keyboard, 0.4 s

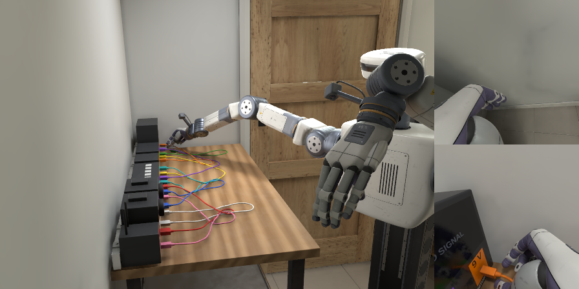R -254 515 1733, -75 67 -2, -15 -14 98, 10, tips 15 29 125, 16 64 125, 6 44 74, -10 40 66, -22 39 60. L 199 273 547, 0 100 0, 77 0 64, 96, tips 15 12 123, 21 -106 124, 4 -106 125, -13 -107 122, -28 -104 102. Base. Camera 551, -1 29 96, 100 2 0

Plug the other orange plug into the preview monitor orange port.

R> d1 f1 s1
